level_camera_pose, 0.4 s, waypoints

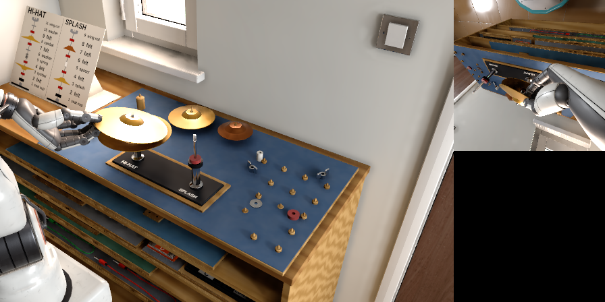R -329 578 952, 93 -8 37, 8 100 2, 0, tips 22 64 174, 30 82 177, 5 83 177, -18 89 171, -40 83 155. Base. Camera 752, 1 58 82, 100 -2 0
R418645488593492537508600502000t500500500i500500500m500500500r500500500l500500500 B500500500

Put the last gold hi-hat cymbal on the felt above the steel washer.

R418646488593508537493600496000t500510496i500493498m501498499r500501501 B500501500
